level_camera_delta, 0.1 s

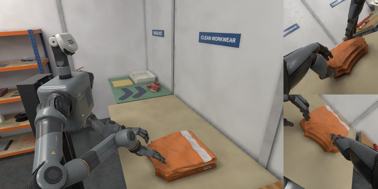R -27 682 701, -10 99 -4, 94 11 33, 28, tips 58 103 74, 33 142 96, 6 153 101, -22 144 97. L -36 688 887, 57 82 -8, -81 58 10, 44, tips 17 -17 123, 26 -77 124, 6 -77 124, -15 -77 121. Base. Camera 791, -2 38 92, 100 6 0

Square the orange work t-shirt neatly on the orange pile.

R499504500499501502500t501500500i500500500m500500500r500500500 L503503496499497499500t500500500i500500500r500500500 B500500500
